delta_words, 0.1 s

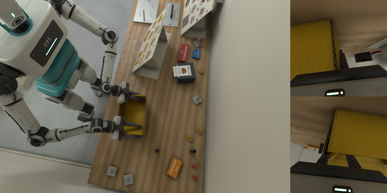R -71 986 128, 83 56 -6, 8 0 100, 55. L -53 1004 347, 81 58 -6, 7 0 100, 9. Base. Camera 1815, -3 94 34, 100 4 0

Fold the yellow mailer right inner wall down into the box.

R left 1 down 3 near 16 tipaway 0 close 10 L left 1 down 2 near 2 tipright 2 close 1 B500500500
